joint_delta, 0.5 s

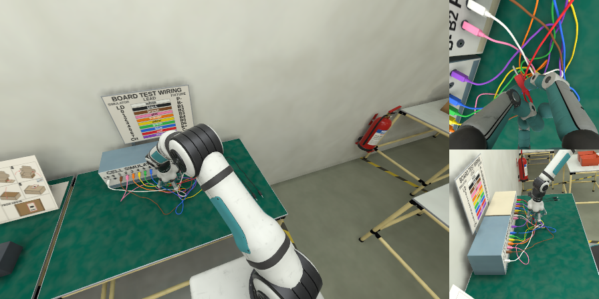R joints -25 48 86 -21 38 -112, 671 228 955, 24 -13 -96, -86 44 -27, 39, tips 0 28 100, 11 -1 143, 16 22 109, -16 22 108, -12 -2 143. Torso joints 780. Base. Camera 22 162 1731, 69 -24 -68, -32 -95 0

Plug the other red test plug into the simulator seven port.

R465568396534440223501t500501500i489501494m500500500r500500500l512501492 B500500500
